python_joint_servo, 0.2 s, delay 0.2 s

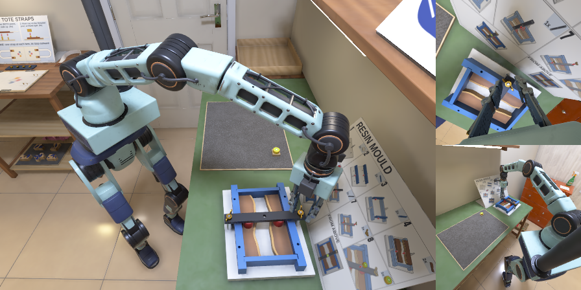R joints -10 68 11 44 -12 68 107, 695 166 108, 1 -1 -100, 100 3 1, 36. Torso joints 406. Base. Camera 765 -234 709, -49 52 -70, 76 65 -4
arm.servo_j([-0.178, 1.190, 0.198, 0.766, -0.212, 1.195, 1.871])
arm.gripper.move(0.036)
torso.move(0.406)
base.move(0.000, 0.000, 0.000)

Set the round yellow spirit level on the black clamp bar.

arm.servo_j([-0.214, 1.097, 0.196, 0.888, -0.198, 1.163, 1.930])
arm.gripper.move(0.047)
